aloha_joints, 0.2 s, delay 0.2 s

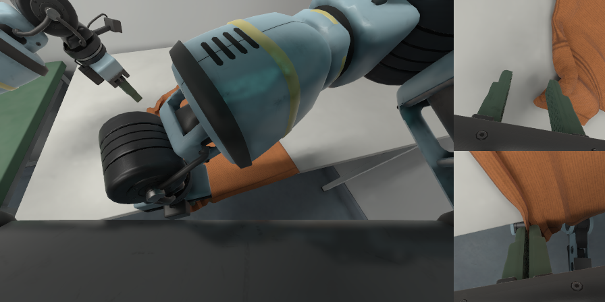R joints 141 -5 -99 115 -79 74 105, 288 85 822, 0 0 -100, 23 -97 0, 3. L joints 119 51 -74 95 -94 90 2, 587 279 864, 16 -13 -98, -66 -75 -1, 40. Torso joints 286. Base. Head 0 60. Camera 217 0 1169, 50 0 -87, 0 -100 0
[2.071, 0.888, -1.285, 1.662, -1.632, 1.575, 0.039, 0.36, 2.457, -0.091, -1.722, 2.013, -1.386, 1.293, 1.829, 0.02, 0.286, 0.000, 0.000, 0.000, 0.000, 1.052]

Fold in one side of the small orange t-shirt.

[2.131, 0.846, -1.288, 1.606, -1.601, 1.682, 0.033, 0.36, 2.458, -0.091, -1.721, 2.013, -1.386, 1.293, 1.828, 0.02, 0.286, 0.000, 0.000, 0.000, 0.000, 1.051]
